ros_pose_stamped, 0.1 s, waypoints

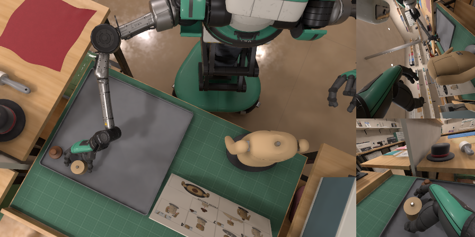R 609 -621 31, 68 -21 -71, -30 -95 0, 76, tips 15 1 125, 24 92 126, 6 93 125, -10 40 66, -21 39 60. L 410 258 334, 92 -26 -28, 18 95 -26, 46, tips 15 -17 125, 24 -77 126, 6 -78 125, -10 -40 66, -21 -39 60. Base. Camera 642 -234 1187, -20 0 -98, -3 100 0
right_pose: {position: {x: 0.6092, y: -0.6209, z: 0.0311}, orientation: {x: 0.913, y: -0.142, z: 0.379, w: 0.056}}
right_gripper: {position: 0.0760}
right_thumb: {thumb_x: 0.0152, thumb_y: 0.0014, thumb_z: 0.1247}
right_index: {index_x: 0.0239, index_y: 0.0921, index_z: 0.1256}
right_middle: {middle_x: 0.0058, middle_y: 0.0927, middle_z: 0.1253}
right_ring: {ring_x: -0.0097, ring_y: 0.0399, ring_z: 0.0664}
right_little: {little_x: -0.0215, little_y: 0.0392, little_z: 0.0596}
left_pose: {position: {x: 0.4095, y: 0.2582, z: 0.3336}, orientation: {x: -0.003, y: 0.800, z: -0.163, w: 0.577}}
left_gripper: {position: 0.0457}
left_thumb: {thumb_x: 0.0152, thumb_y: -0.0167, thumb_z: 0.1245}
left_index: {index_x: 0.0237, index_y: -0.0772, index_z: 0.1256}
left_middle: {middle_x: 0.0060, middle_y: -0.0776, middle_z: 0.1254}
left_ring: {ring_x: -0.0100, ring_y: -0.0401, ring_z: 0.0659}
left_little: {little_x: -0.0215, little_y: -0.0393, little_z: 0.0596}
base: {forward: 0.0000, left: 0.0000, turn_left: 0.000}

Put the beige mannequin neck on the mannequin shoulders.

right_pose: {position: {x: 0.6094, y: -0.6208, z: 0.0297}, orientation: {x: 0.912, y: -0.140, z: 0.381, w: 0.058}}
right_gripper: {position: 0.0752}
right_thumb: {thumb_x: 0.0153, thumb_y: 0.0011, thumb_z: 0.1246}
right_middle: {middle_x: 0.0058, middle_y: 0.0925, middle_z: 0.1253}
right_ring: {ring_x: -0.0098, ring_y: 0.0400, ring_z: 0.0663}
right_little: {little_x: -0.0205, little_y: 0.0392, little_z: 0.0597}
left_pose: {position: {x: 0.4094, y: 0.2582, z: 0.3340}, orientation: {x: -0.003, y: 0.800, z: -0.163, w: 0.577}}
left_gripper: {position: 0.0460}
left_thumb: {thumb_x: 0.0151, thumb_y: -0.0170, thumb_z: 0.1245}
left_middle: {middle_x: 0.0060, middle_y: -0.0769, middle_z: 0.1253}
left_ring: {ring_x: -0.0096, ring_y: -0.0403, ring_z: 0.0653}
left_little: {little_x: -0.0213, little_y: -0.0395, little_z: 0.0589}
base: {forward: -0.0004, left: -0.0001, turn_left: -0.001}
